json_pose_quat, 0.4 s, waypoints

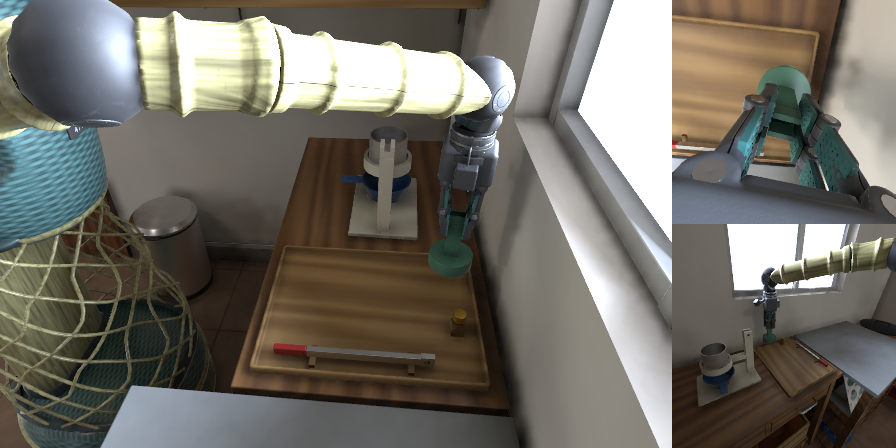R 937 -142 171, 0 0 -100, 98 -18 0, 24. Base. Camera 812 -774 655, -10 78 -62, 99 11 -2
{"arm": {"position": [0.937, -0.142, 0.171], "rotation": [0.000, 0.769, 0.639, -0.002], "gripper": 0.024}, "base": [0.000, 0.000, 0.000]}

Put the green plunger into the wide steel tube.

{"arm": {"position": [0.901, -0.056, 0.293], "rotation": [0.000, 0.902, 0.432, -0.003], "gripper": 0.000}}
